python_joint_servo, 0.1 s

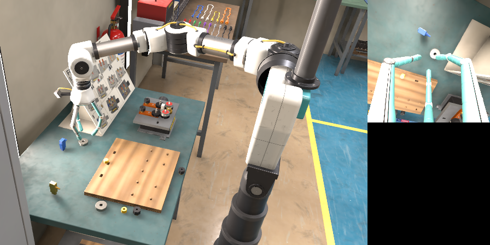R joints 86 20 -100 55 -87 79 -51, 659 -80 70, -1 0 -100, -8 -100 0, 46, tips 0 -30 200, 25 14 200, -25 15 200. Torso joints 432. Camera 85 879 918, 17 -80 -57, -95 -29 12
arm.servo_j([1.496, 0.354, -1.741, 0.966, -1.520, 1.371, -0.882])
arm.gripper.move(0.046)
arm.move_thumb(0.000, -0.030, 0.200)
arm.move_index(0.025, 0.014, 0.200)
arm.move_middle(-0.025, 0.015, 0.200)
torso.move(0.432)

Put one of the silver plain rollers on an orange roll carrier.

arm.servo_j([1.445, 0.331, -1.742, 0.861, -1.532, 1.323, -1.030])
